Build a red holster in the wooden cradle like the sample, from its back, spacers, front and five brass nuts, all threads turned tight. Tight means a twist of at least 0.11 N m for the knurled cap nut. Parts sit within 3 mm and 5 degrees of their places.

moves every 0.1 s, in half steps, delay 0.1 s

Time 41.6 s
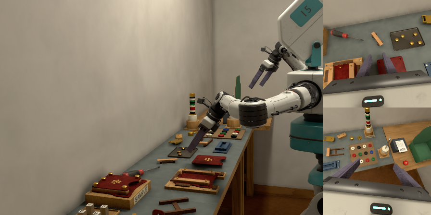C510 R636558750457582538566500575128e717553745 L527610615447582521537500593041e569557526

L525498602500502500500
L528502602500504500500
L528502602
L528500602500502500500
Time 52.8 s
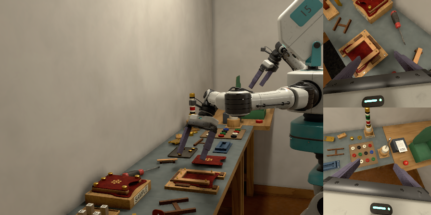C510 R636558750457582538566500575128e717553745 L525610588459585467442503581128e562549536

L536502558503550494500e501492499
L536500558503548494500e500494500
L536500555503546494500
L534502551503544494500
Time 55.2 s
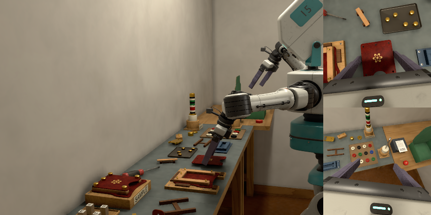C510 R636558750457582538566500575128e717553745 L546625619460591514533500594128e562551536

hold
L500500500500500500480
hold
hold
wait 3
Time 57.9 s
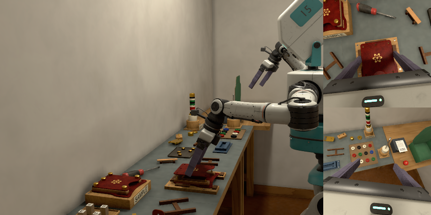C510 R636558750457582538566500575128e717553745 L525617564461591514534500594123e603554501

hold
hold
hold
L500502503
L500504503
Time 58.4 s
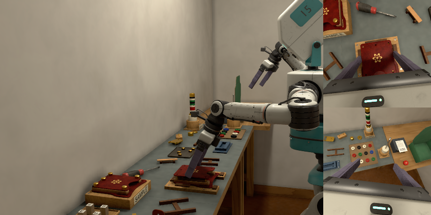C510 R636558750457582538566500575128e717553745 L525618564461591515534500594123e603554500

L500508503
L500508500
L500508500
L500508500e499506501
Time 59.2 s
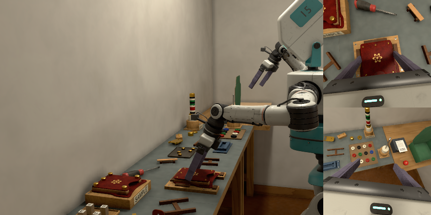C510 R636558750457582538566500575128e716554745 L525621565461591514534500594123e603554501

hold
L500502500500500500510
hold
hold
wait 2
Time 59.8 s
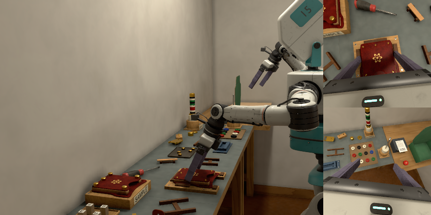C510 R636558750457582538566500575128e716554745 L525621565461591515534500594128e603554501

L500500500
L500486500501498499500
L501462501503492497500
L501454517504488496500
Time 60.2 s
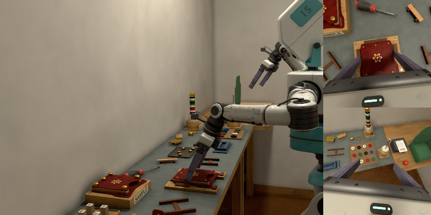C510 R636558750457582538566500575128e716554745 L525619565461591515533499594128e603554501

L503462541503488494500
L501476542503490494500
L501490523
hold
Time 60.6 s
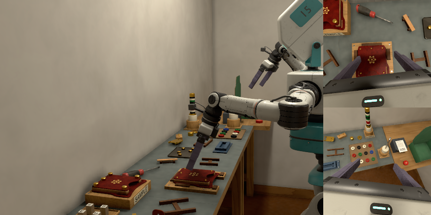C510 R636558751457582538566500575128e716554745 L525612572463592513525496597128e597554503

L500500500500500500500
hold
hold
L501498534501492496460
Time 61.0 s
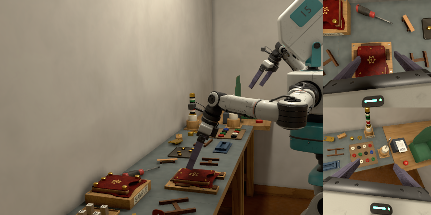C510 R636558750457582538566500575128e716554745 L525612572463592513525496597128e596553504

L504498569502486489460
L505500589502482486460
L506502593502480486500
L506500596502480486460
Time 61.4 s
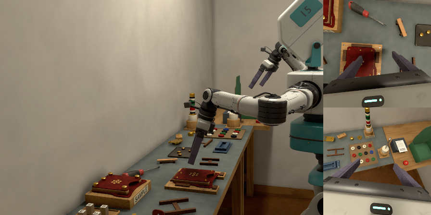C510 R636558750457582538566500575128e716554745 L526611587470595511513493599103e583551511

L506500599502480486460e425480580
L506502602501480487460e431480586
L505502600501480487469e438482593
L505500600501478487500e447484598
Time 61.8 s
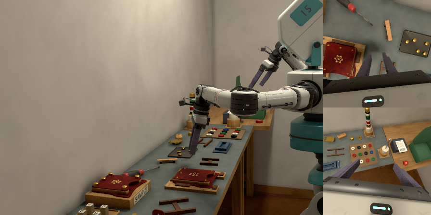C510 R636558750457582538566500575128e717553745 L527612609479597507496492600032e566548530

L506500599501478487500
L508500597501480487500
L508500595500480489500
L505500589500480489500
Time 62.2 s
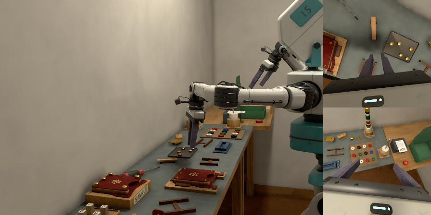C510 R636558750457582538566500575128e716554745 L529612631488599504479493598029e556545553

L504502583500482489500
L505502576500484492500
L505502571498486493500
L504504564498486493500
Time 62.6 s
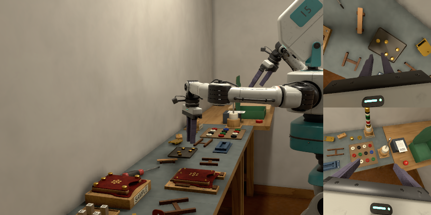C510 R636558750457582538566500575128e716554745 L530612649495600501465497594029e553545574

L502510557498486493500
L501522540498488496500
L501530523501490499500
L500522508
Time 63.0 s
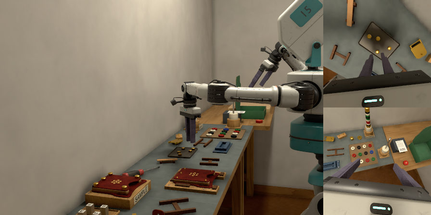C510 R636558750457582538566500575128e716554745 L531616660500600499456501590029e554546589

hold
L500500500
hold
L499502499
L496514496499498501500
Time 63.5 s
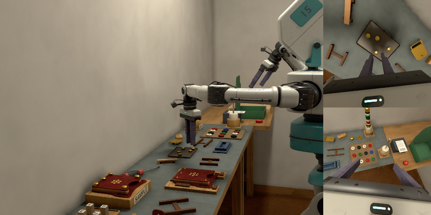C510 R636558750457582538566500575128e716554745 L531617661500600500455500589029e554548589

L493528493
L494532495
L497530497
L499524499
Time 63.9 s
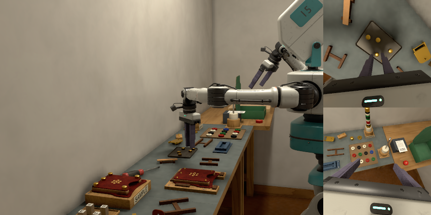C510 R636558750457582538566500575128e716554745 L530622659500600500454500589029e554550589

L500518500
L500510500
hold
hold
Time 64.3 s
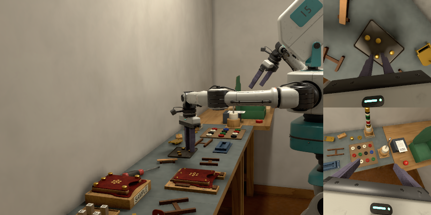C510 R636558750457582538566500575128e716554745 L529626659499600500454500589029e554552589

L500500500500500500478
hold
hold
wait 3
L500488500500494500500
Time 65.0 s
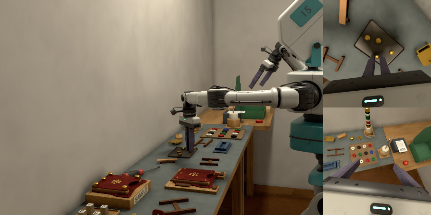C510 R636558750457582538566500575128e716554745 L529626659499600500454500589016e554552589

L500464500500484500500
L500444494500474500500
L498440485499470499500
L495448465499468499500
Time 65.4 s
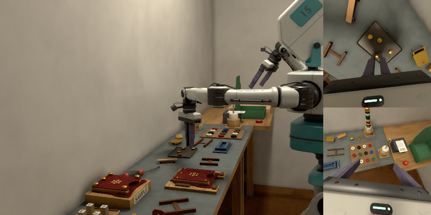C510 R636558750457582538566500575128e716554745 L529619659499600500444500583016e554549588

L494464442500466500500
L490480423500462500500e495486424
L487492414500460500500e499488419
L487498408499458499500
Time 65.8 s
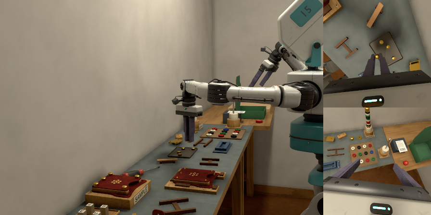C510 R636558750457582538566500575128e717553745 L528611647499600500424499565016e553544576

L487500403499456499500
L487500400499456499500
L487500400499456499500
L487500406500456500500
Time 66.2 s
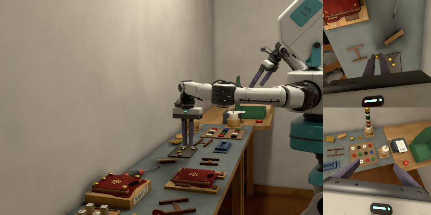C510 R636558750457582538566500575128e717553745 L525611625500600500407500536016e555544557

L487500411500458500500
L489500415499460499500
L490500420499464499500
L490500425500466500500
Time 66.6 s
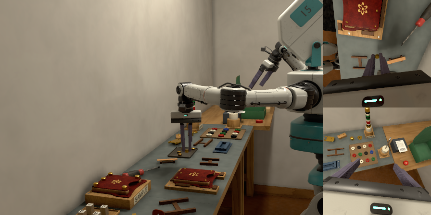C510 R636558750457582538566500575128e717553745 L522611605500600500400500503016e560546541

L491500431500468500500
L491502437499472499500
L491504442497474500500
L493510452499476501500
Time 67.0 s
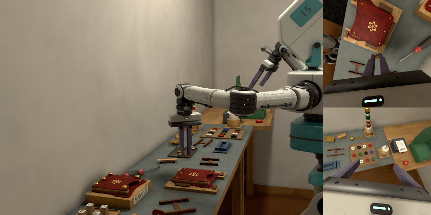C510 R636558750457582538566500575128e717553745 L520611589500600500402500479016e566547530

L494516462500480500500
L496522475500482500500
L498528487500484500500
L500524497500490500500
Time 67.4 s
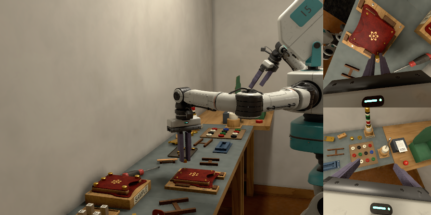C510 R636558750457582538566500575128e717553745 L519614581500600500407500462016e569549526

hold
hold
hold
L500502497
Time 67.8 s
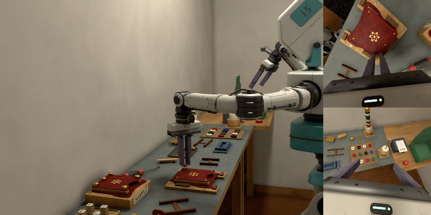C510 R636558750457582538566500575128e717553745 L519617580500600500409500458016e569549525

hold
L500504497
L499506499
L500506500
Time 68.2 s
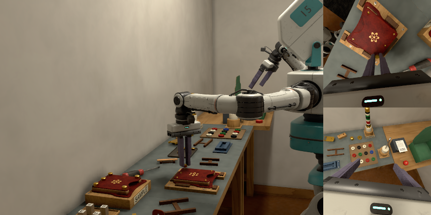C510 R636558750457582538566500575128e717553745 L519618580500600500409500458016e569550525

L500506500
L500504500
L500504500500506500500
L500502500499546501500
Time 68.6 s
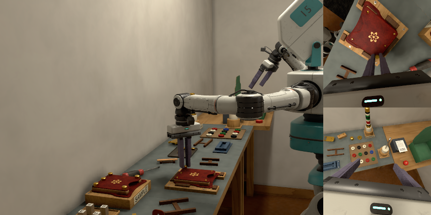C510 R636558750457582538566500575128e717553745 L519619580501600500409500459016e569550525

L500502500499588501500
L500502500500604500500e503496500
L500502500500608500500
L500502500500608500500
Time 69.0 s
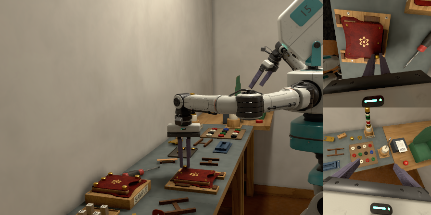C510 R636558750457582538566500575128e717553745 L518619580500600499403500523016e569550525

L500502500500608500500
L500502500501608501500
L500502500500608500500
L500502500500608500500
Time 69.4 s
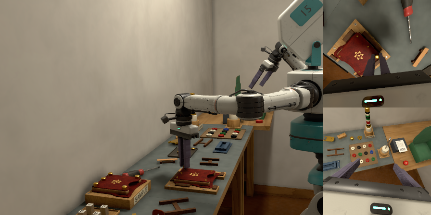C510 R636558750457582538566500575128e717553745 L518619580500600500451500587016e569550525

L500502500500608500500
Re499500501 L500502500500608500500e501494499
L500502500500608500500
L501502499500608500500
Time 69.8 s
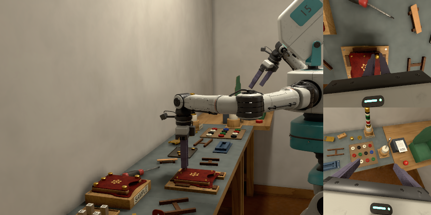C510 R636558750457582538566500575128e717553745 L518619580500600500532500595016e569550525

L501502499500608500500
L501502499500608500500
L501502499500608500500
L501502499500608500500
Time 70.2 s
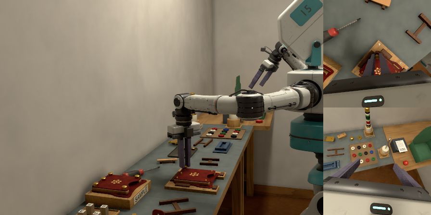C510 R636558750457582538566500575128e717553745 L518619580500600501592500540016e569550525

L501502499499608501500
L500502497499608501500
Re499500501 L500502497500608500500e500494500
L500502497500608500500
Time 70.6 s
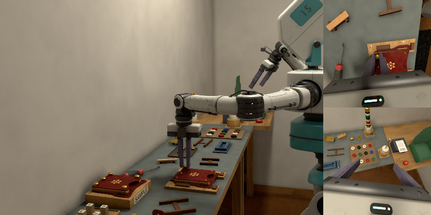C510 R636558750457582538566500575128e717553745 L519619580500600501591500459016e569550525

L500502497499608501500
L499502499499608501500
L499502499500608500500
L499502499500608500500
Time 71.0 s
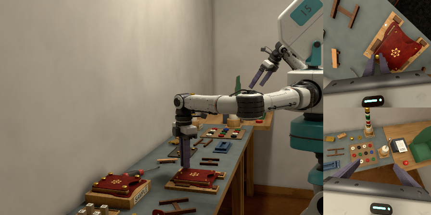C510 R636558750457582538566500575128e717553745 L519619580500600500531500405016e569550525

L499502499499608501500
L499502499499610501500
L499502499500602500500
L499502499500562500500
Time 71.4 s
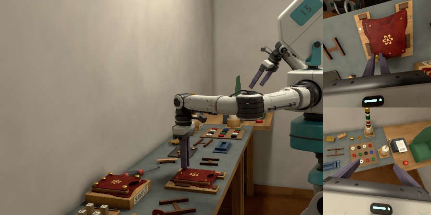C510 R636558750457582538566500575128e717553745 L519619580500600500451500413016e569550525

hold
hold
hold
L499502499500502500511
L499502499500496500500
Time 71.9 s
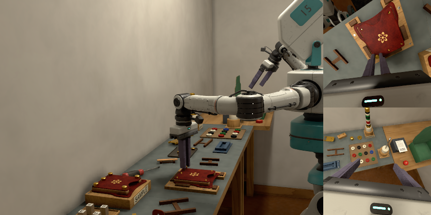C510 R636558750457582538566500575128e717553745 L519619580500600500436500423016e569550525

L499502499499454501500
L499502499499412501500
L499502501500394500500
L500500503500390500500
